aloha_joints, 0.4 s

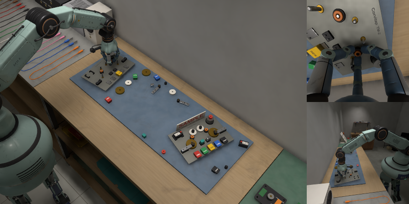R joints 86 60 64 6 56 -44, 28 -651 899, -1 0 -100, 70 -71 -1, 16, tips 0 -16 146, 13 8 146, -15 8 146. Torso joints 310. Base. Camera -1004 109 2085, 43 -47 -77, -72 -70 2
[1.506, 1.047, 1.109, 0.100, 0.984, -0.773, 0.12, 0.000, -0.016, 0.146, 0.013, 0.008, 0.146, -0.015, 0.008, 0.146, 0.310, 0.000, 0.000, 0.000]

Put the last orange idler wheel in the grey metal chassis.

[1.505, 1.061, 1.109, 0.102, 0.969, -0.774, 0.01, 0.000, -0.011, 0.144, 0.006, 0.004, 0.142, -0.008, 0.004, 0.142, 0.310, 0.000, 0.000, 0.000]
